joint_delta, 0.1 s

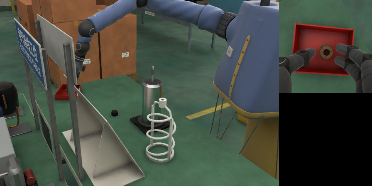R joints 108 42 -122 89 -61 -6 -124, 949 -381 57, 36 -10 -93, -18 -98 4, 43, tips 0 -34 176, 15 32 178, -15 32 178. Torso joints 537. Camera 807 1102 720, -16 -88 -44, -98 17 1

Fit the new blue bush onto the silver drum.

R528499515514466517505501t500500500i500501500m500500500 T499
